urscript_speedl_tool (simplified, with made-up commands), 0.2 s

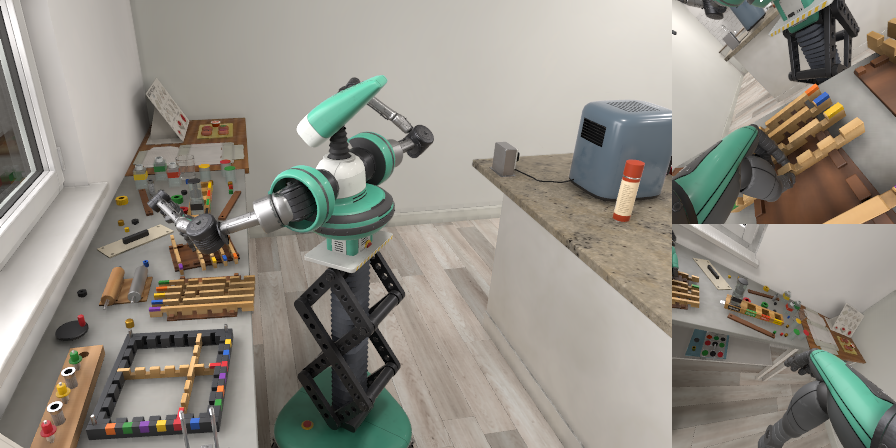R -41 631 2102, -1 100 0, -93 -1 37, 96, tips 15 -12 123, 21 106 124, 4 106 125, -13 107 122, -28 104 102. L -505 929 1686, 0 100 -1, -92 -1 -39, 0, tips 15 -35 124, 16 -57 126, 7 -44 71, -10 -41 63, -21 -40 56. Base. Camera 962, 0 44 90, 100 1 0

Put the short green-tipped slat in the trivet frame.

right: speedl(in_tool([0.000, 0.000, 0.000, 0.00, 0.00, 0.00]), a=5)
right: rq_move(0)
right: set_thumb([0.000, 0.000, 0.000])
right: set_index([0.000, 0.000, 0.000])
right: set_middle([0.000, 0.000, 0.000])
right: set_ring([0.000, 0.000, 0.000])
right: set_little([0.000, 0.000, 0.000])
left: speedl(in_tool([0.000, 0.000, 0.000, 0.00, 0.00, 0.00]), a=5)
left: rq_move(255)
left: set_thumb([0.000, 0.000, 0.000])
left: set_index([0.000, 0.000, 0.000])
left: set_middle([0.000, 0.000, -0.006])
left: set_ring([0.000, 0.000, -0.005])
left: set_little([-0.002, 0.001, -0.006])
set_base([0.000, 0.000, 0.00])
